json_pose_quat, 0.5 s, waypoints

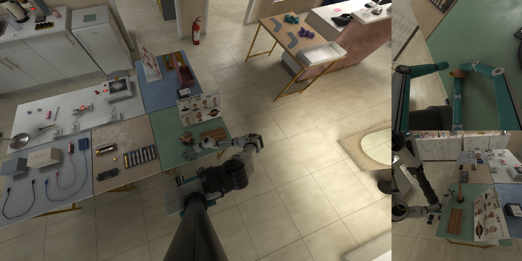R 319 -13 21, -1 80 -60, 23 -59 -78, 24, tips 0 -25 199, 12 5 200, -14 10 201. Base. Camera 29 -29 1234, 38 -13 -92, -34 -94 0
{"arm": {"position": [0.319, -0.013, 0.021], "rotation": [0.443, -0.889, -0.104, -0.047], "gripper": 0.024, "thumb": [0.000, -0.025, 0.199], "index": [0.012, 0.005, 0.200], "middle": [-0.014, 0.010, 0.201]}, "base": [0.000, 0.000, 0.000]}

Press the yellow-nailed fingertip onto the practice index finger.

{"arm": {"position": [0.319, -0.012, 0.020], "rotation": [0.398, -0.910, -0.106, -0.041], "gripper": 0.032, "thumb": [0.000, -0.028, 0.199], "index": [0.016, 0.007, 0.200], "middle": [-0.018, 0.012, 0.200]}}
